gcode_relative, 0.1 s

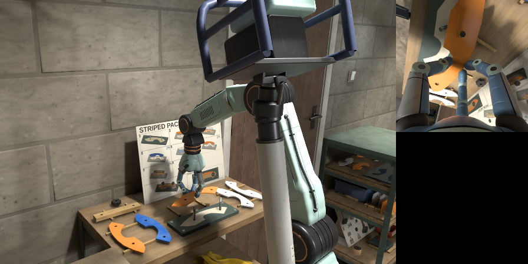R 424 -59 938, -1 -1 -100, 99 -16 -1, 19, tips 0 -27 147, 11 7 144, -10 7 144. Base. Camera -340 767 1480, 64 -72 -27, -74 -67 2

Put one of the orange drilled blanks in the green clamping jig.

G91 G1 X-2.3 Y-0.3 Z-0.6 A0.2 B-0.1 C0.1 S3.7
